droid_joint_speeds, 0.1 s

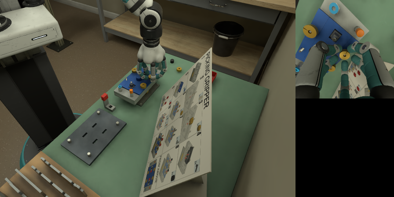R joints -50 46 91 0 43 43, 438 452 88, 0 0 -100, 99 13 0, 31, tips 0 -24 147, 22 -7 147, 14 19 146, -14 19 146, -22 -7 146. Torso joints 775. Base. Camera 961 76 636, -56 38 -73, 58 82 -2

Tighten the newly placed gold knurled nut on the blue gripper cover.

[0.00, 0.01, -0.02, -0.02, 0.04, -1.96, 0.80, 0.000, 0.000, 0.000, 0.000, 0.000, 0.000, 0.000, 0.000, 0.000, 0.000, 0.000, 0.000, 0.000, 0.000, 0.000, 0.000, 0.000, 0.000, 0.00]
